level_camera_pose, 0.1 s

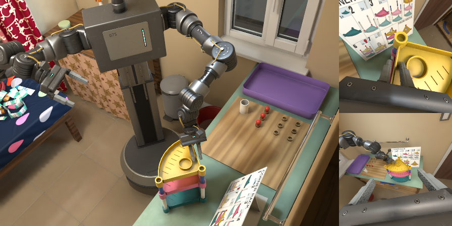R -423 773 818, 82 53 -20, -24 0 -97, 110. L 7 1156 750, 13 82 -55, -97 -1 -24, 22. Base. Camera 1444, -7 75 66, 100 10 0
R394693454582553480476500403110 L502789437513582445403499476022 B500500500

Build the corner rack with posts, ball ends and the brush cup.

L502784438
